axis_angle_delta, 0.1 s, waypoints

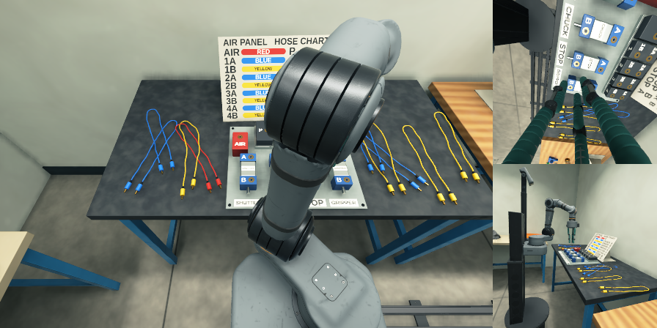R 393 -59 188, 5 -10 -99, 55 83 -6, 32. Base. Head 0 55. Camera 12 169 690, 57 0 -82, 0 -100 0

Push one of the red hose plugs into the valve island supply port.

position: 0.5 8.7 -0.4; rotation: -0.18 -0.05 -0.98 23.2
base: 0.0 0.0 0.0
head: -0.4 0.0
